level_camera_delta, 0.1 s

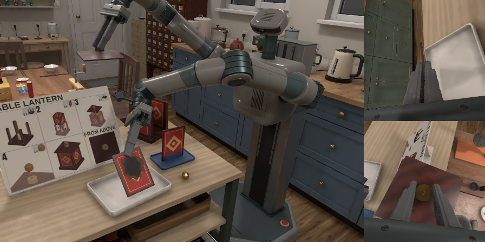R -312 205 1115, -42 82 -39, -68 0 73, 32. L -156 492 798, -15 58 -80, -49 66 57, 4. Base. Camera 626, 2 42 91, 100 -4 0

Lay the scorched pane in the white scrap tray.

R500499500500500500490 L496526504496500497496 B500500500
